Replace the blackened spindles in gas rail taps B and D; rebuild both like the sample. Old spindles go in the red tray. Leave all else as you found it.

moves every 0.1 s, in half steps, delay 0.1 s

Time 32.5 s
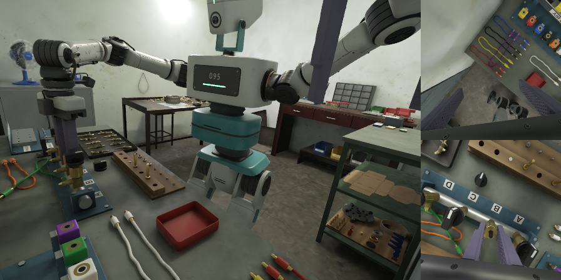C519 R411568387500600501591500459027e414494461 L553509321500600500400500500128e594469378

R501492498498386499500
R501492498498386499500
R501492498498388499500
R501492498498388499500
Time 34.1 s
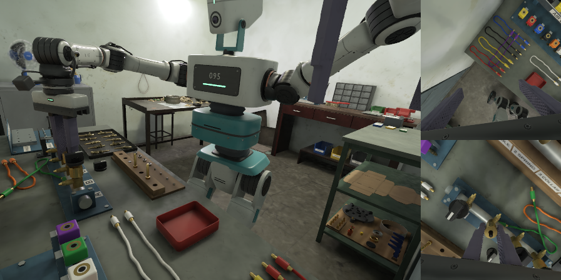C519 R411567386500600500404500529027e412500462 L553509321500600500400500500128e595469378

hold
R502484501
R502466501502504501500
R500444500502512501500
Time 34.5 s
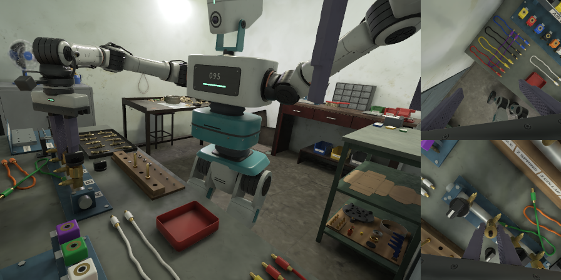C519 R411566387501600500404501528027e412500462 L553509321500600500400500500128e595469378

R502432501500518500500
R516444514500522500500
R532468533500522500500e484472532
R544506555500526500500e468484552
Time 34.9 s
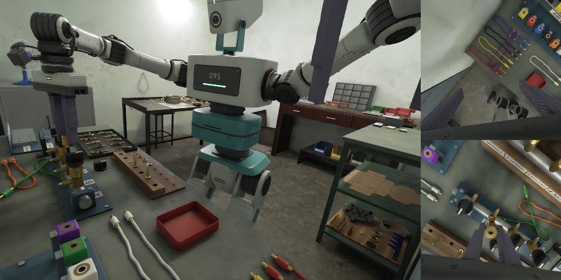C519 R412554388500600500408500539027e413494462 L553509321500600500400500500128e595469378

R550544567500532500500
R541574562501536498500
R529592549501536496500
R517604534501532498500
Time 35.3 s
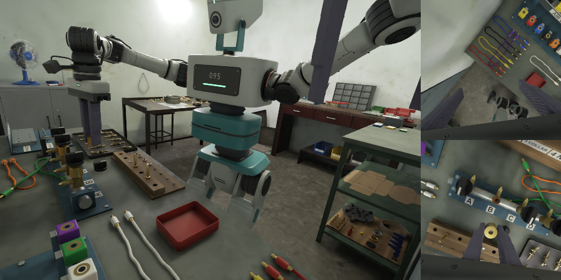C519 R422561400499600499420500560027e405494474 L553509322500600500400500500128e595469378

R511604521500528500500
R507586511500518500500
R502564505500508500500e500520496
R499538502e501508496
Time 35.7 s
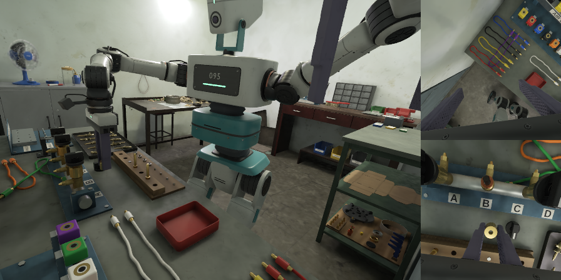C519 R425583406500600500433500575027e402503476 L553509321500600500400500500128e595469378

R500516500500500500513e501504498
R500504500e500502500
Re500502500
R500504500
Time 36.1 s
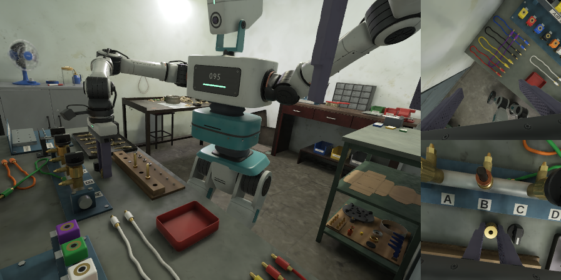C519 R425588406500600500434500575027e403504476 L553509321500600500400500500128e594470378

hold
hold
hold
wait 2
R500484500
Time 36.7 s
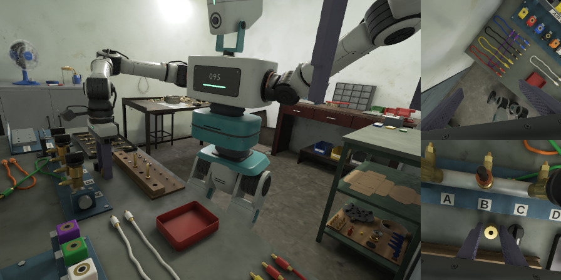C519 R425589406500600500434500575040e403504476 L553509321500600500400500500128e594470378

R498464499
R500438496
R496418492
R492406482
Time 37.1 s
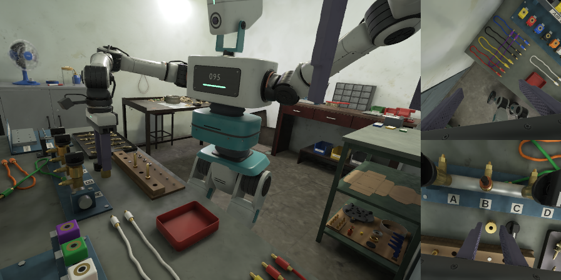C519 R425579405500600500434500575040e403501476 L553509321500600500400500500128e594470378

R483408470
R472420454
R463438439
R455472437
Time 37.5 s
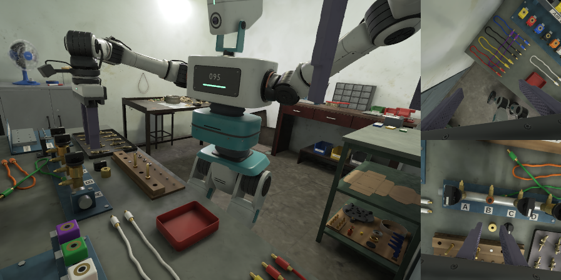C519 R420560397500600500434500575040e406494473 L553509321500600500400500500128e594470378

R455506443
R465532462
R480546480
R490538492
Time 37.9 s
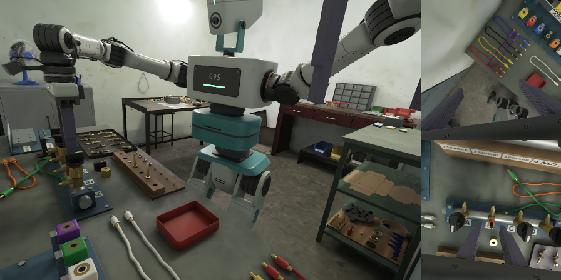C519 R412561387501600501434500575040e413496462 L553509321500600500400500500128e594470378

R496522499499500502460
R500510500
hold
R500502500
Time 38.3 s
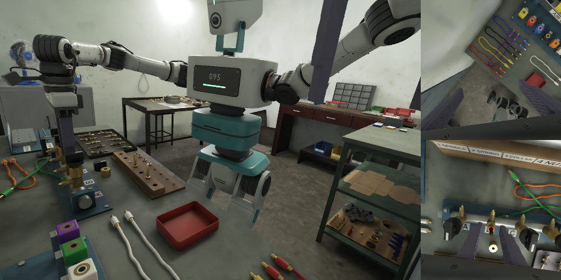C519 R411566386500600500434500575030e413499461 L553509321500600500400500500128e594470378

hold
hold
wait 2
R500488500
R500474500e504480501
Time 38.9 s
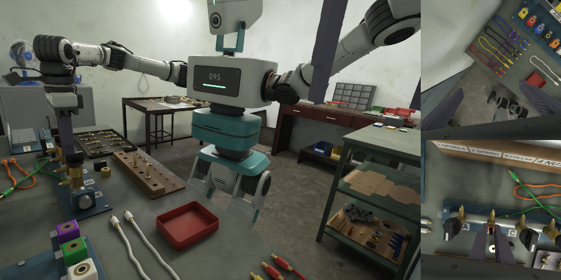C519 R411566386500600500434500575015e412499461 L553509321500600500400500500128e594470378

R500456500
R504448501
R519454513
R537472526
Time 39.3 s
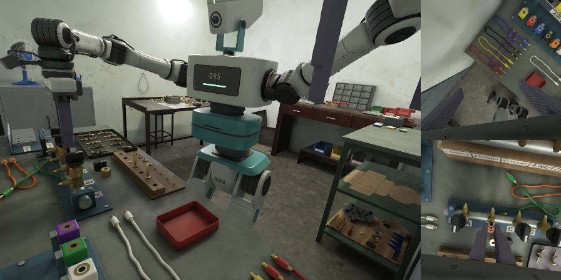C519 R412556387500600500434500575015e413494462 L553509321500600500400500500128e595469378

R560506535
R573542538501500498500
R568574529
R554592520
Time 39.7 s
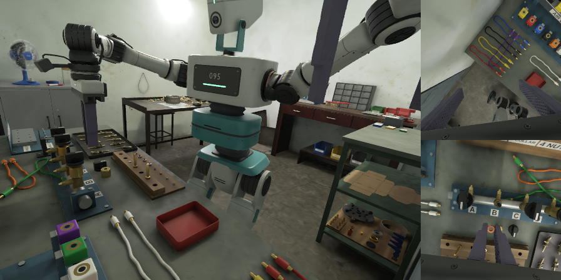C519 R425560394499600500434500575015e410492467 L553509321500600500400500500128e594469378

R539602510
R526604505e496542492
R514588503e498536493
R504564500e500530496
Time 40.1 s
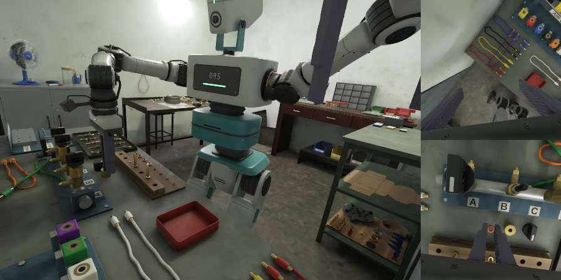C519 R433582397500600501434500575015e408501466 L553509321500600500400500500128e595469378

R500538500e501514496
R500516500500500500515e500506500
R500504500
hold
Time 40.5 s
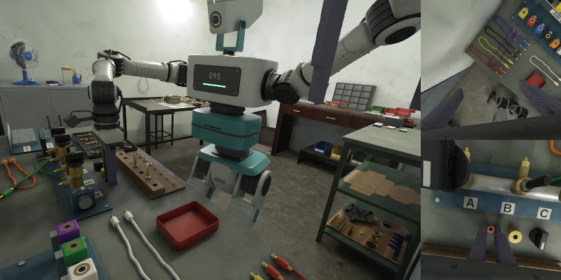C519 R433589396500600500434500575015e408505465 L553509321500600500400500500128e595469378

R500504500
R500504500500500500500
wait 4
R500488500
R500466500
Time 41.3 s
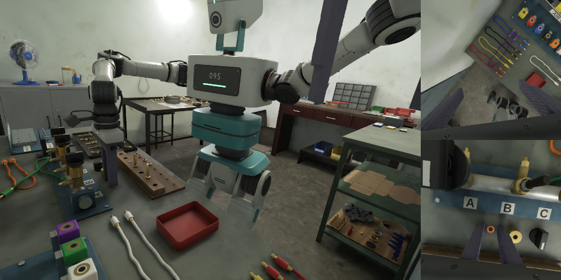C519 R433590396500600500434500575030e408505465 L553509321500600500400500500128e595469378

R496434499
R490410498
R479400494
R464404489
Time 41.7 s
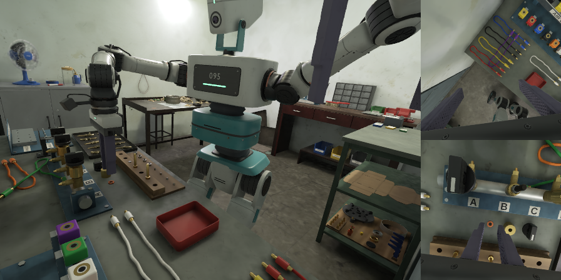C519 R432576396500600500434500575030e408500467 L553509321500600500400500500128e595469378

R446418480
R431438472
R431476466
R438514464
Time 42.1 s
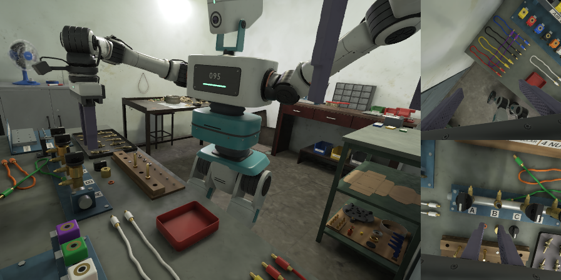C519 R421558392501600500434500575030e410493466 L553509321500600500400500500128e595469378

R458542474
R478552485
R491542495
R497522497497500501470
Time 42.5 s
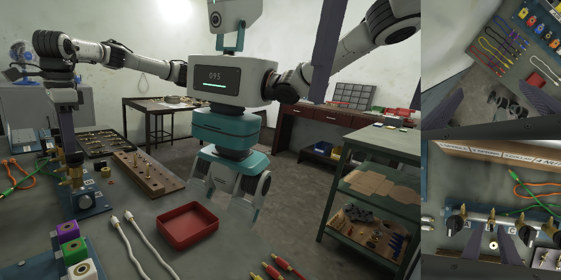C519 R411565387501600501434500575030e412498461 L553509321500600500400500500128e595469378

R500510500
hold
hold
hold
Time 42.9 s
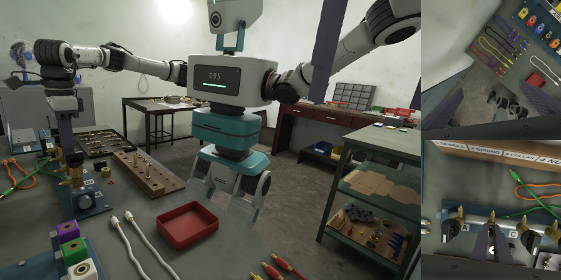C519 R411568386500600500434500575011e412500462 L553509321500600500400500500128e595469378

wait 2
R500486500
R500466500
R500442500e510466495
R504432501
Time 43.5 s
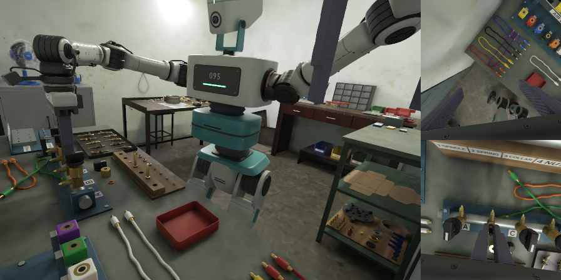C519 R411564386500600499434500575011e412498462 L553509321500600500400500500128e595469378

R516444508
R532468516502500501500
R555496518
R577522518
